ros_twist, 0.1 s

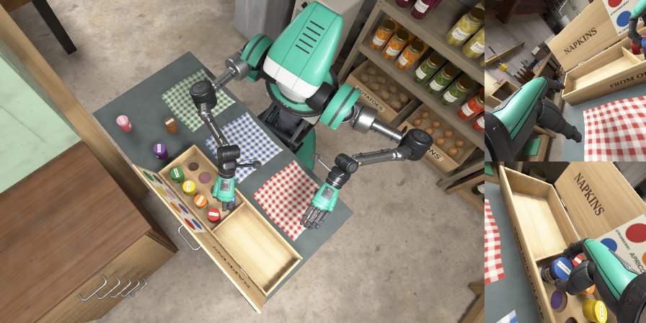R 649 56 102, 0 1 -100, 87 49 1, 41, tips 15 17 124, 25 74 126, 6 73 125, -11 43 56, -22 42 51. L 522 329 155, 35 2 -94, -94 -7 -35, 96, tips 15 12 123, 21 -106 124, 4 -106 125, -13 -107 122, -28 -104 102. Base. Camera 902 237 1264, -33 -18 -93, -59 81 5

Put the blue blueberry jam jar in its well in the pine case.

right_twist: {linear: {x: -0.005, y: -0.005, z: -0.028}, angular: {x: 0.00, y: 0.00, z: 0.00}}
right_gripper: {position: 0.027}
right_thumb: {thumb_x: 0.000, thumb_y: 0.000, thumb_z: 0.000}
right_index: {index_x: 0.000, index_y: 0.000, index_z: 0.000}
right_middle: {middle_x: 0.000, middle_y: 0.000, middle_z: 0.000}
right_ring: {ring_x: 0.000, ring_y: 0.000, ring_z: 0.000}
right_little: {little_x: 0.000, little_y: 0.000, little_z: 0.000}
left_twist: {linear: {x: 0.000, y: 0.000, z: 0.000}, angular: {x: 0.00, y: 0.00, z: 0.00}}
left_gripper: {position: 0.096}
left_thumb: {thumb_x: 0.000, thumb_y: 0.000, thumb_z: 0.000}
left_index: {index_x: 0.000, index_y: 0.000, index_z: 0.000}
left_middle: {middle_x: 0.000, middle_y: 0.000, middle_z: 0.000}
left_ring: {ring_x: 0.000, ring_y: 0.000, ring_z: 0.000}
left_little: {little_x: 0.000, little_y: 0.000, little_z: 0.000}
cmd_vel: {linear: {x: 0.000, y: 0.000}, angular: {z: 0.00}}
